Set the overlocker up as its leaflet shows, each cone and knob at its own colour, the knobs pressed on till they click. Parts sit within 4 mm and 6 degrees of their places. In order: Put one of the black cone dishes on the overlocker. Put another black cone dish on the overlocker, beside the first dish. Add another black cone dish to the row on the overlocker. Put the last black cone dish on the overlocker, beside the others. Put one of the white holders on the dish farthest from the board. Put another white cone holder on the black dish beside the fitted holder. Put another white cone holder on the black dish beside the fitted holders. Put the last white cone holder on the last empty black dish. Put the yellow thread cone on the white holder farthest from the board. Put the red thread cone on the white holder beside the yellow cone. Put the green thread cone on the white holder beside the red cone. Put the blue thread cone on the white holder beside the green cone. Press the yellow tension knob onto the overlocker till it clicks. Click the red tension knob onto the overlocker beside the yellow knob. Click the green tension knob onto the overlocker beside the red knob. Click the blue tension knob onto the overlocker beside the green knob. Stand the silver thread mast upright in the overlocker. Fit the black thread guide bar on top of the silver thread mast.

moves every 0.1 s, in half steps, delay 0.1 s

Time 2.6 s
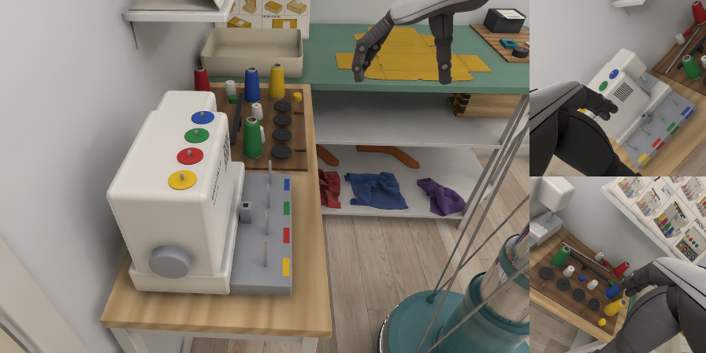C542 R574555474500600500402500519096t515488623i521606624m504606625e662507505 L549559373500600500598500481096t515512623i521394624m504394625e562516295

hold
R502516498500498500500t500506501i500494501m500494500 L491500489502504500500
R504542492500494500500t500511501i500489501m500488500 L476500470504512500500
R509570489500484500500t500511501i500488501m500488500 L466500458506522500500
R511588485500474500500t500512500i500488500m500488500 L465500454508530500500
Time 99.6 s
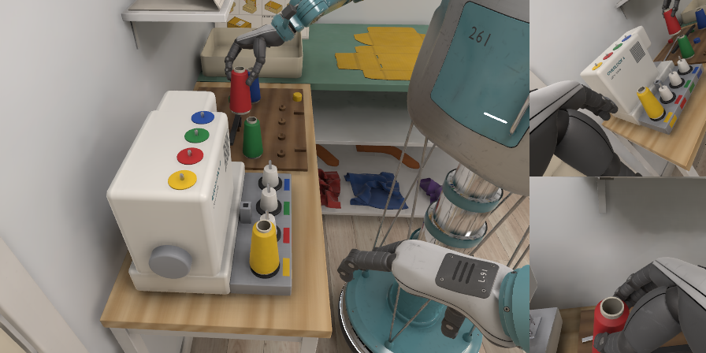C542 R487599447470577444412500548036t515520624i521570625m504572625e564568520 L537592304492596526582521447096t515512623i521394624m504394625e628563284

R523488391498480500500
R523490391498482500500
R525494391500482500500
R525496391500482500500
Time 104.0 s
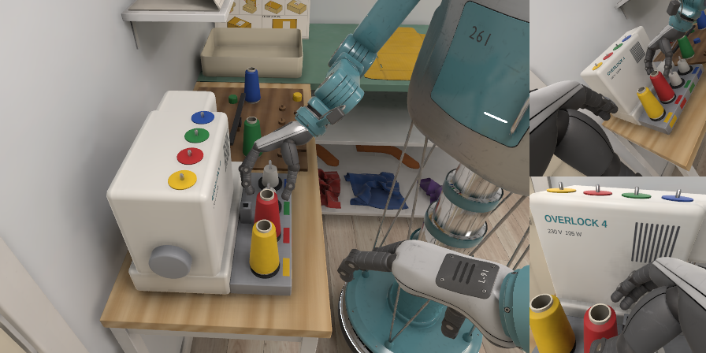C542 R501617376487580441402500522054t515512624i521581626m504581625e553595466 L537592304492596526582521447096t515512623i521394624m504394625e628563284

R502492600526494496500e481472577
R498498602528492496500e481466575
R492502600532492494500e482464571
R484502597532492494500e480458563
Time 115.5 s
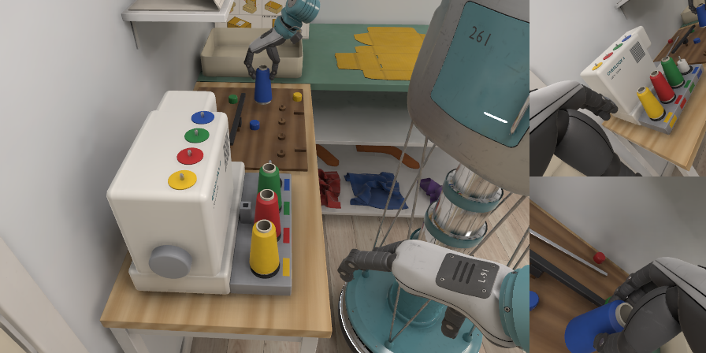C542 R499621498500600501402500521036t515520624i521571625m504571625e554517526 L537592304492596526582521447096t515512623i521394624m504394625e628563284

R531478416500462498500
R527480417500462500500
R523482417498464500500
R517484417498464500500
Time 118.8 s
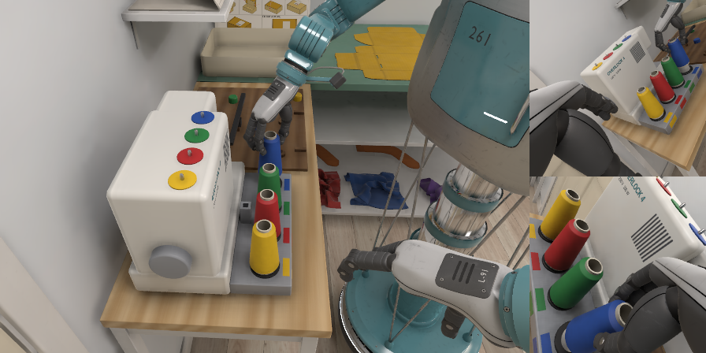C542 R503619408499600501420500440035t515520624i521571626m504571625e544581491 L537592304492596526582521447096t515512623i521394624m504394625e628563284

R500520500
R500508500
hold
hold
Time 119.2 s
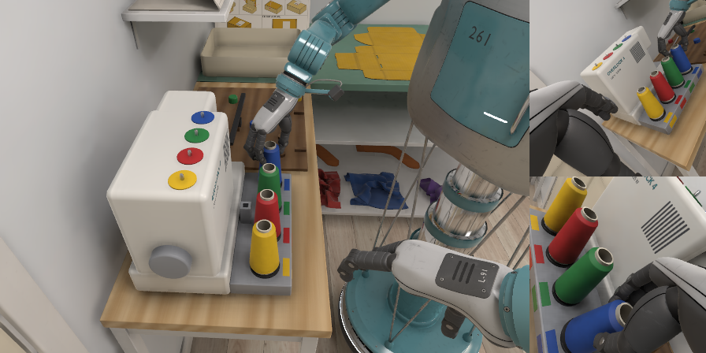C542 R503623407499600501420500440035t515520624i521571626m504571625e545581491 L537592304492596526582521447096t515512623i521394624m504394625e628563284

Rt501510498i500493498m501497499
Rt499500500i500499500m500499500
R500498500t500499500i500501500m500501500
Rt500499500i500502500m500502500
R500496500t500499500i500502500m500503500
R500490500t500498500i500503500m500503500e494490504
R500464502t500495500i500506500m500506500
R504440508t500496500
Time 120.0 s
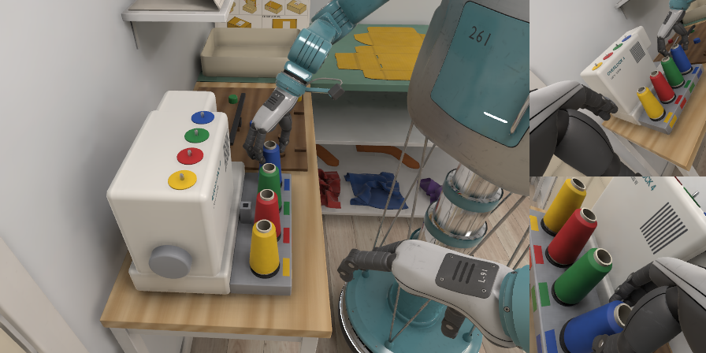C542 R502621408499600501420500440042t515517624i521574626m504574625e544581492 L537592304492596526582521447096t515512623i521394624m504394625e628563284

R510434533t500498500m500504500
R520450563
R527492584
R530534592
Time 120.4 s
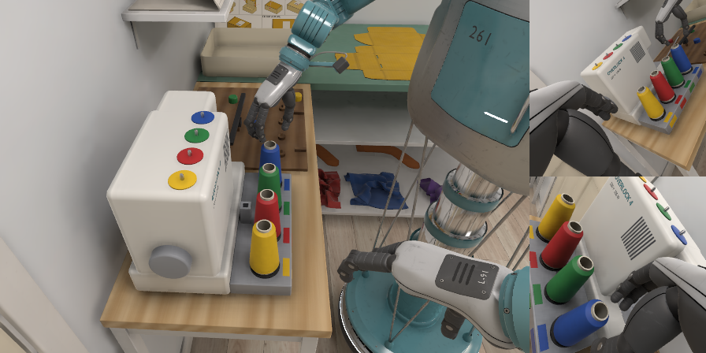C542 R505609417498600501420499440050t515514624i521579626m504579625e545572504 L537592304492596526582521447096t515512623i521394624m504394625e628563284

R532558594
R532562592502502500500
R534562592504508500500
R536558594504512500500
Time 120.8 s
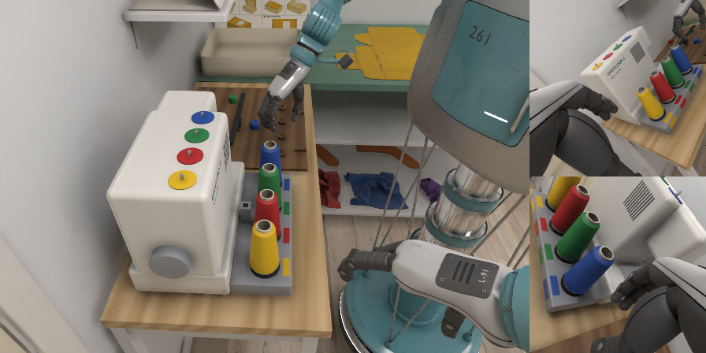C542 R511619434499600501419500441050t515514624i521579626m504579625e553562518 L537592304492596526582521447096t515512623i521394624m504394625e628563284

R538550598504514502500
R542542601506516502500
R546534601506516500500
R546528601506516500500
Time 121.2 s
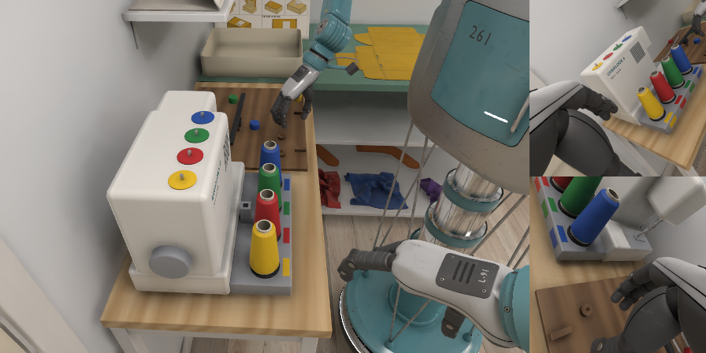C542 R519630455497600505414500449050t515514624i521579626m504579625e558546527 L537592304492596526582521447096t515512623i521394624m504394625e628563284

R548520601506518502500
R550516603506520502500
R550512601504518502500
R552510603506518502500
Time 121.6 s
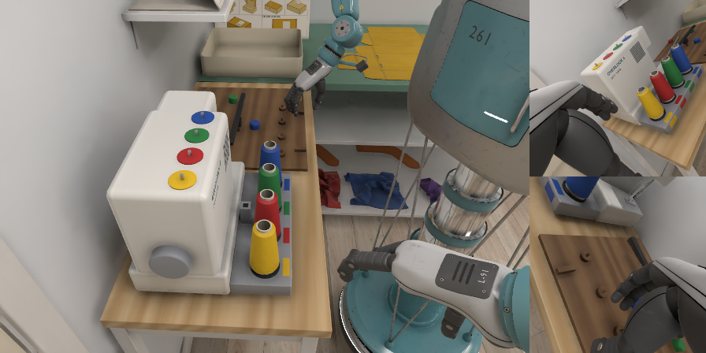C542 R531635479497600509408501462050t515514624i521579626m504579625e550526525 L537592304492596526582521447096t515512623i521394624m504394625e628563284

R554510601506520500500
R554510601506520500500
R552512601506518502500
R546514603506516502500
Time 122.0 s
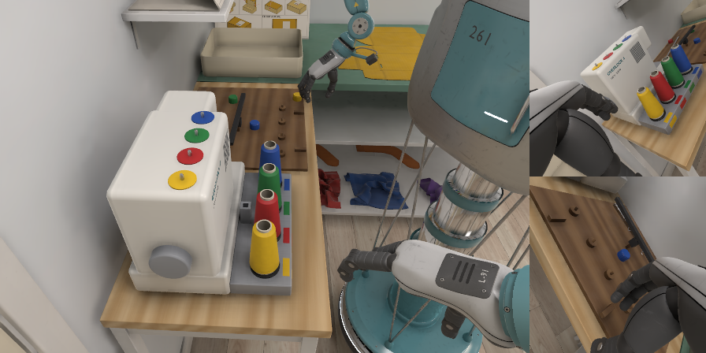C542 R541637498497599512404501473050t515514624i521579626m504579625e549523524 L537592304492596526582521447096t515512623i521394624m504394625e628563284

R524518602506516500500
R494518594506514500500
R449516555504512502500
R411510513504510502500
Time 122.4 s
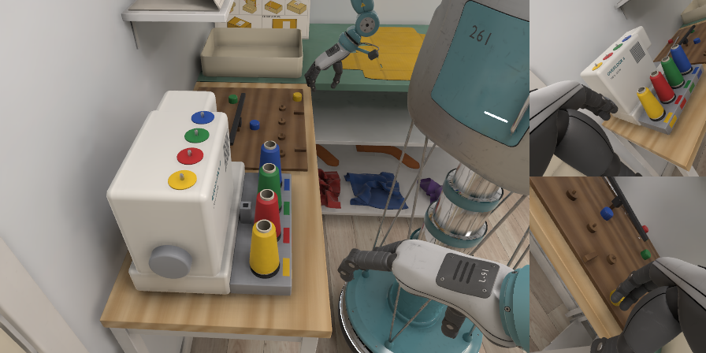C542 R546640519498599516401501484050t515514624i521579626m504579625e551525525 L537592304492596526582521447096t515512623i521394624m504394625e628563284

R405504486
R421500479
R455498485
R484498495
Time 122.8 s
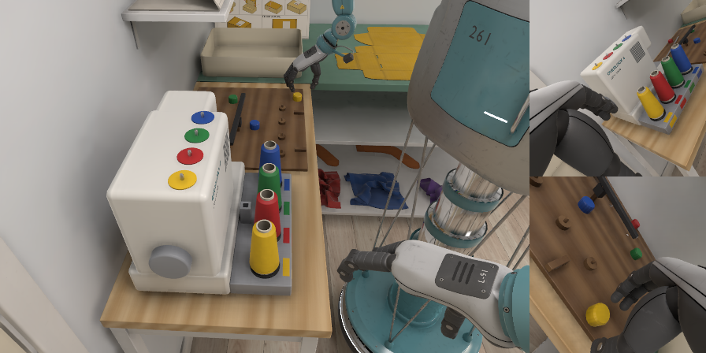C542 R529642519498598518401500488050t515514624i521579626m504579625e550524525 L537592304492596526582521447096t515512623i521394624m504394625e628563284

hold
hold
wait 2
R502502500
hold
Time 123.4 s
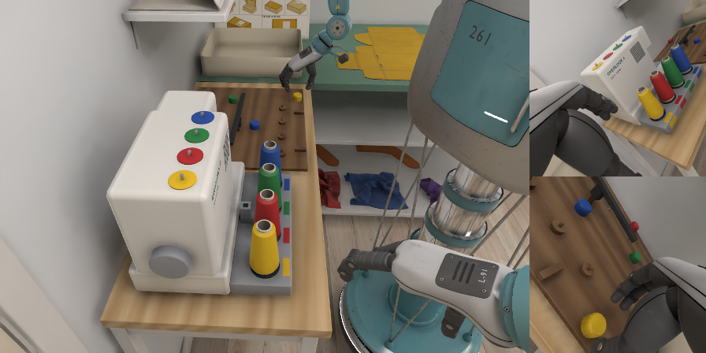C542 R527641519498598518401500488050t515514624i521579626m504579625e550523525 L537592304492596526582521447096t515512623i521394624m504394625e628563284

hold
hold
R500516500t500506500i500495500m500495500
R500532500
R500532500t500506500i500494500m500495500
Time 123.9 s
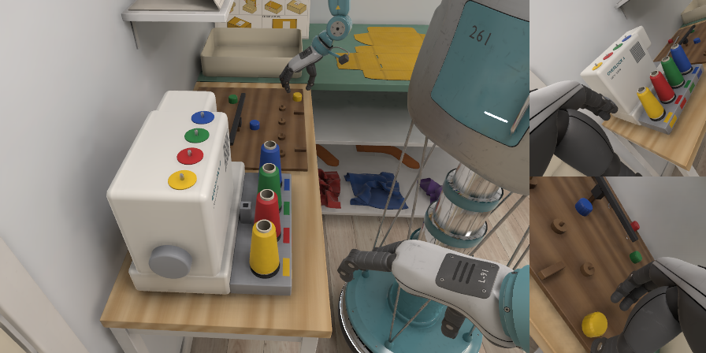C542 R527644519498598518401500488045t515517624i521577626m504577626e552527526 L537592304492596526582521447096t515512623i521394624m504394625e628563284

R500524500t500504500i500494500m500495500
R500514500t500504500i500494500m500495500
Rt500504500i500494500m500495500
Rt500504500i500494500m500495500
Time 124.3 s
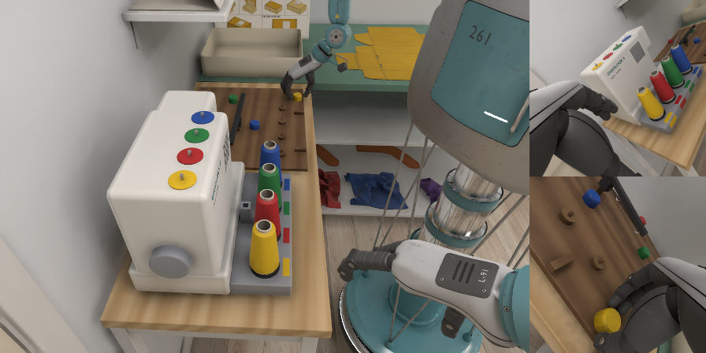C542 R527648519498598518401500488033t515522624i521569626m504571625e554531527 L537592304492596526582521447096t515512623i521394624m504394625e628563284

Rt500504500i500494500m500495500
Rt500505500i500494500m500494500
Rt499500500i500499500m500494500
Rt500502499i500497499m500499499
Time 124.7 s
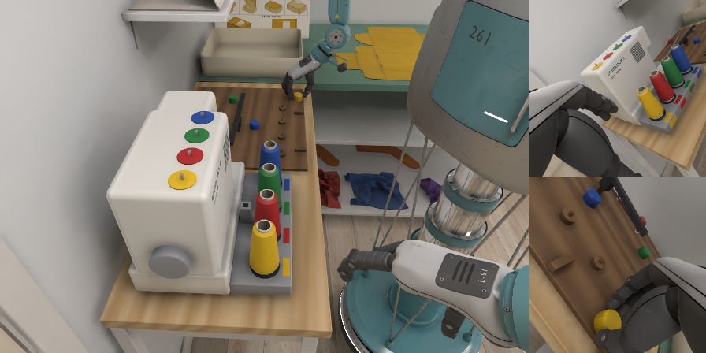C542 R527648519498598518401500488025t515525625i521564626m504565626e554530527 L537592304492596526582521447096t515512623i521394624m504394625e628563284

Rt501510498i499493498m500498499
Rt501518496i499489497m500497498
R504500498t502520495i499488496m501495498
R528496494m501494498
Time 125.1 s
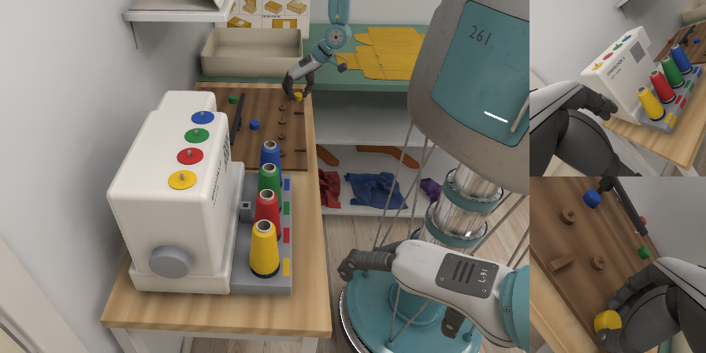C542 R527648519498598518401500488023t515526624i521563626m504564625e554530527 L537592304492596526582521447096t515512623i521394624m504394625e628563284

R553492483t502519495i499486496m501493498
R567492456
R563494428t502520494
R540484408
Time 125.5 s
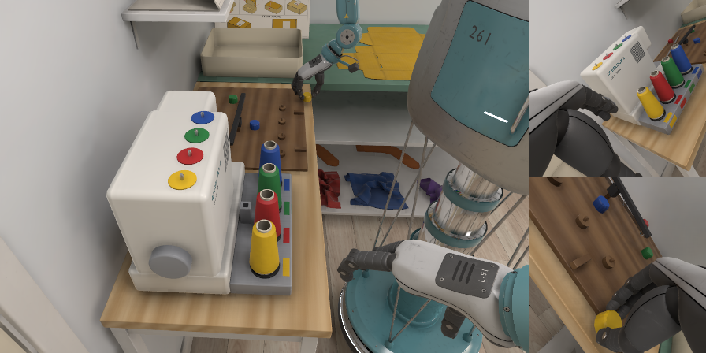C542 R538647512498598518401500488022t515526625i521562626m504564626e555532528 L537592304492596526582521447096t515512623i521394624m504394625e628563284

R508468398t502521494i500486495m500493497
R484458395
R472456396
R466454400
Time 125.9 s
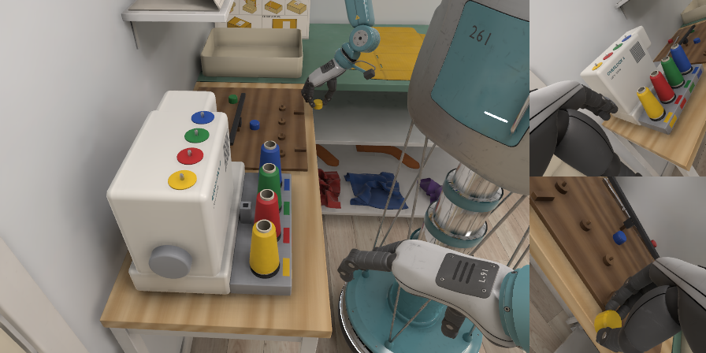C542 R539641494498598518401500488022t515526625i522562626m504564625e556534528 L537592304492596526582521447096t515512623i521394624m504394625e628563284

R462452402
R460450403498494500500
R460450403498490500500
R460452403500486500500
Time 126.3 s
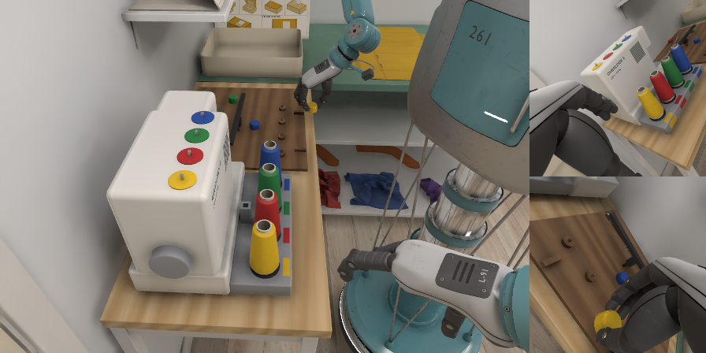C542 R532631473498598518401500487022t515526625i522562626m504564625e558541528 L537592304492596526582521447096t515512623i521394624m504394625e628563284

R458452403500482500500
R458450405500480500500
R458450405500480502500
R458452403500480502500t503521493
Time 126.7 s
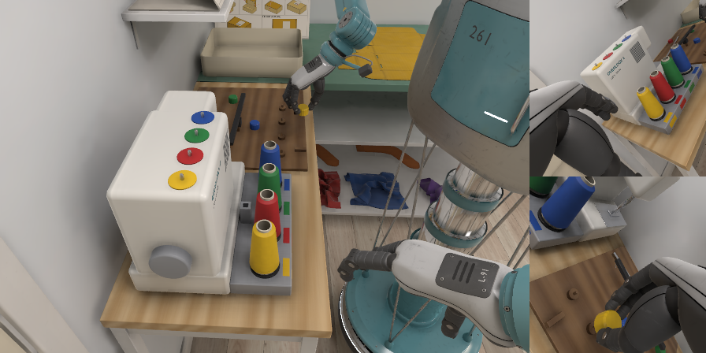C542 R523621452496598517403501475022t515526625i522562626m504564625e558559522 L537592304492596526582521447096t515512623i521394624m504394625e628563284

R458452403500480500500
R458450403500478500500
R460452405500478500500
R460452405498480502500
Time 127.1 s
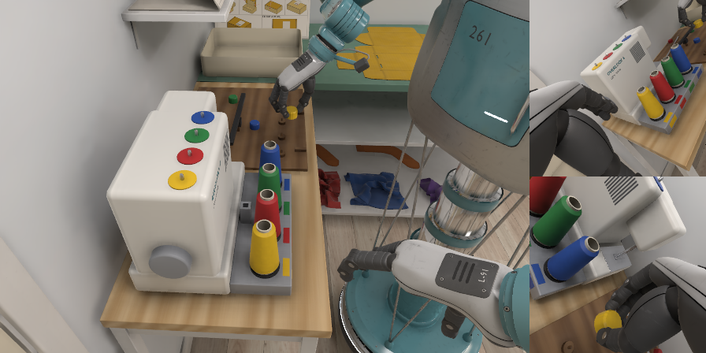C542 R514610432493598517408500461022t515526624i522562626m504564625e549574505 L537592304492596526582521447096t515512623i521394624m504394625e628563284

R460452403498480502500
R462452402500480500500
R462452402500482500500
R462454402498484500500
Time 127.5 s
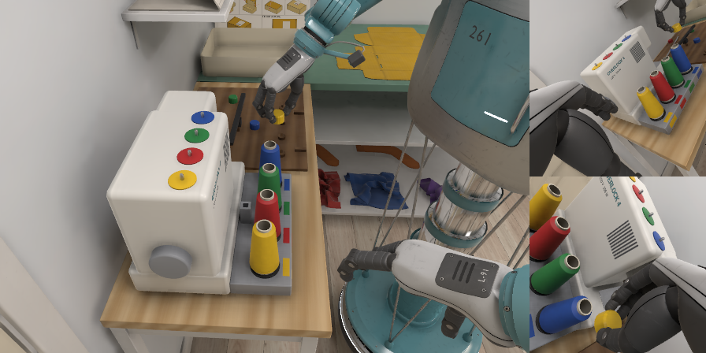C542 R505600411491598516415500448022t515526624i522562626m504564625e538578485 L537592304492596526582521447096t515512623i521394624m504394625e628563284

R462454404498488500500
R460454403500492502500t504521494
R460456401
R458458399e474456402
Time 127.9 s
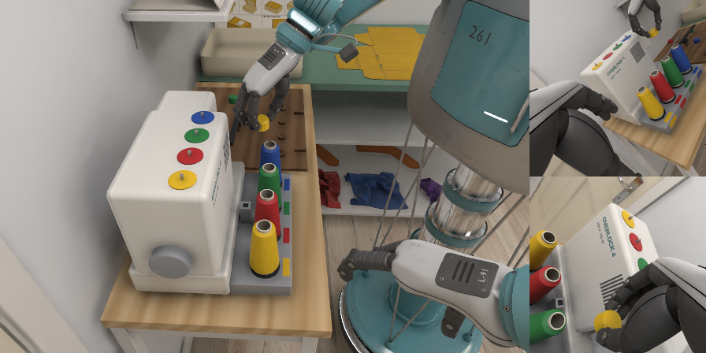C542 R497590391489598515420500440022t515526624i522562626m504564625e529574463 L537592304492596526582521447096t515512623i521394624m504394625e628563284

R456460401
R452462403
R448466403
R442474404
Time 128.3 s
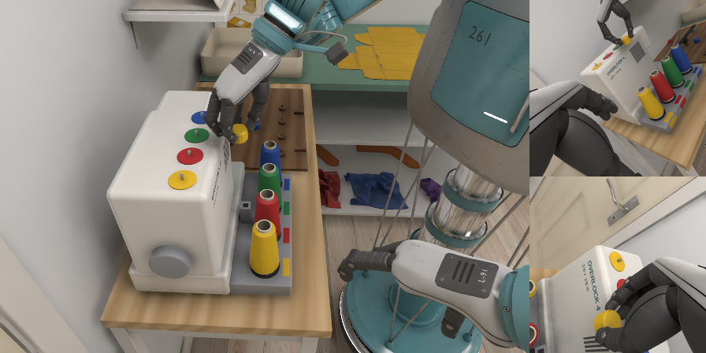C542 R488582370489598515420501440022t516526624i522562626m504563625e525564442 L537592304492596526582521447096t515512623i521394624m504394625e628563284

R435484412
R434500434
R439512456e507440450
R459512479
